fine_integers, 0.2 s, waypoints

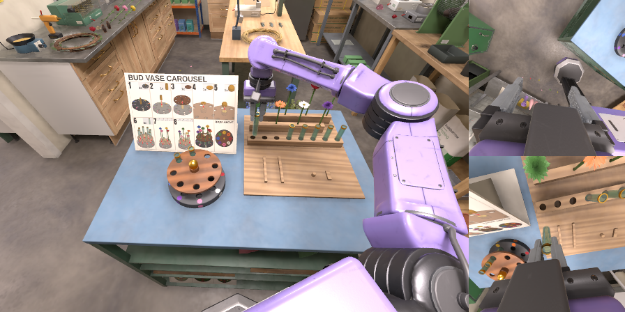R 606 -314 191, 0 0 -100, -42 -91 0, 19. L 374 453 442, 0 0 -100, 0 -100 0, 94. Base. Head -23 50. Camera 122 -29 635, 60 -25 -76, -38 -92 0
60616,-31357,19149,30648,-6796,0,1926,37439,45309,44237,-31407,8,-1,9400,0,0,0,-3929,8665

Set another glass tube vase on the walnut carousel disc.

60009,-23955,19431,30694,-6798,-35,1426,37421,45313,44253,-31410,6,-16,9400,0,0,-1,-3920,8662
